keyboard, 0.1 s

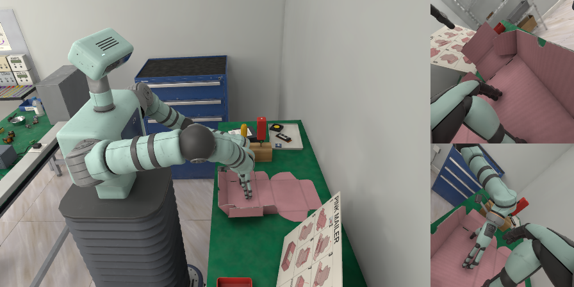R 75 747 910, 4 99 13, 27 -14 95, 81, tips 13 -11 103, 17 89 104, 3 89 105. L 76 902 1003, 1 100 -2, -22 2 98, 81, tips 14 6 102, 18 -89 104, 3 -90 105. Base. Camera 1745, -3 55 84, 100 6 0

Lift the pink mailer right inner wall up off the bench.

R> d14 f11 w2 k1 e3 L> a2 r17 w3 k1 q3 x1
